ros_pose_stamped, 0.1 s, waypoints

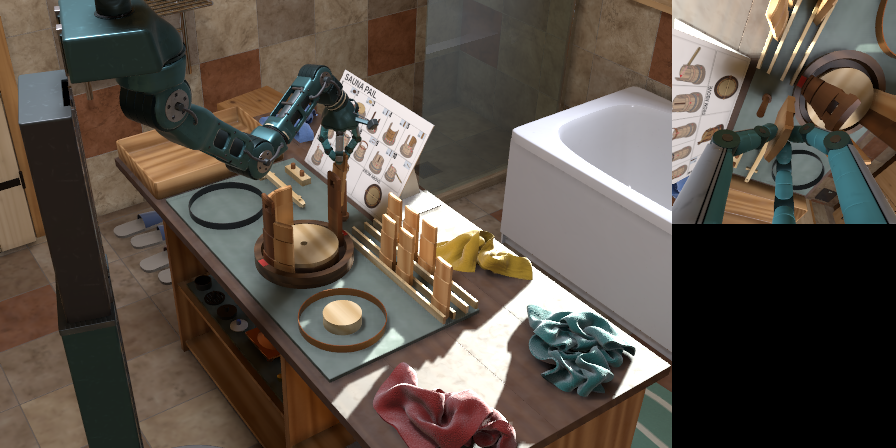R 532 324 1076, -3 1 -100, -97 -23 3, 10, tips 0 -17 152, 10 6 150, -10 6 150. Base. Camera -20 -1516 2184, 23 79 -56, 96 -29 -1
pose: {position: {x: 0.5315, y: 0.3236, z: 1.0760}, orientation: {x: 0.783, y: -0.622, z: -0.016, w: 0.003}}
gripper: {position: 0.0105}
thumb: {thumb_x: 0.0000, thumb_y: -0.0171, thumb_z: 0.1522}
index: {index_x: 0.0103, index_y: 0.0060, index_z: 0.1496}
middle: {middle_x: -0.0100, middle_y: 0.0058, middle_z: 0.1500}
base: {forward: 0.0000, left: 0.0000, turn_left: 0.000}

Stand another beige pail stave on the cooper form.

pose: {position: {x: 0.4743, y: 0.3575, z: 1.0860}, orientation: {x: 0.781, y: -0.624, z: -0.023, w: 0.005}}
gripper: {position: 0.0000}
thumb: {thumb_x: 0.0000, thumb_y: -0.0060, thumb_z: 0.1473}
index: {index_x: 0.0072, index_y: -0.0001, index_z: 0.1468}
middle: {middle_x: -0.0070, middle_y: -0.0012, middle_z: 0.1470}
